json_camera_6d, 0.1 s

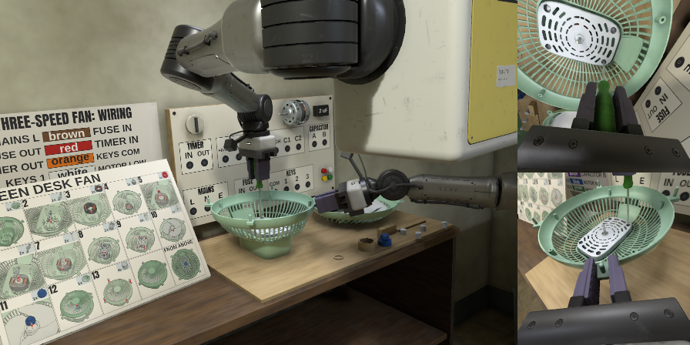R 155 76 1065, -93 28 25, 20 -21 96, 16. L 1 6 1143, 6 98 20, -63 -12 77, 22. Base. Camera 431, -6 -98 -20
{"right": {"position": [0.155, 0.076, 1.065], "rotation": [-0.318, -0.938, -0.140, 0.195, -0.209, 0.958], "gripper": 0.016}, "left": {"position": [0.001, 0.006, 1.143], "rotation": [-0.774, 0.174, -0.609, -0.630, -0.120, 0.767], "gripper": 0.022}, "base": [0.000, 0.000, 0.000]}

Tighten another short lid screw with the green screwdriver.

{"right": {"position": [0.155, 0.076, 1.064], "rotation": [-0.318, -0.938, -0.141, 0.193, -0.210, 0.958], "gripper": 0.009}, "left": {"position": [0.000, 0.006, 1.144], "rotation": [-0.774, 0.174, -0.609, -0.630, -0.122, 0.767], "gripper": 0.014}, "base": [0.000, 0.000, 0.000]}
